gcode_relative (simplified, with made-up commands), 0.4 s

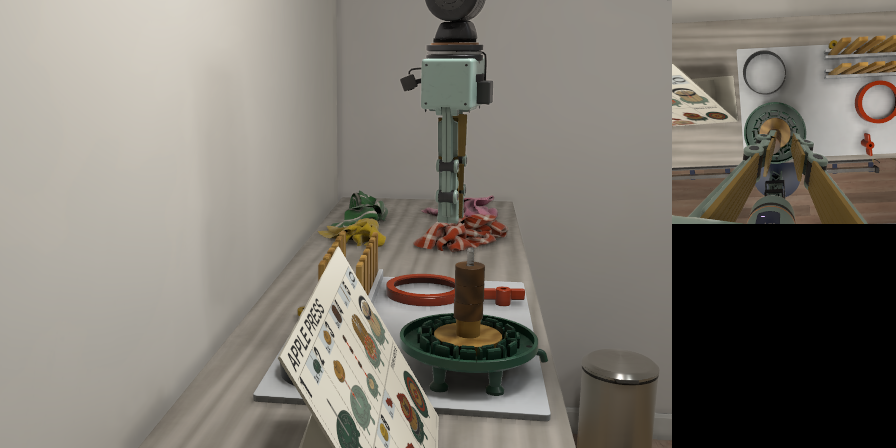R 656 -113 289, 0 1 -100, -19 -98 -1, 30. Base. Camera 638 1205 558, 15 -96 -22, -99 -16 -1

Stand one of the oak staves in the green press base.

G91 G1 X37.8 Y-42.5 Z-5.0 A0.1 B0.0 C-16.1 S30.3
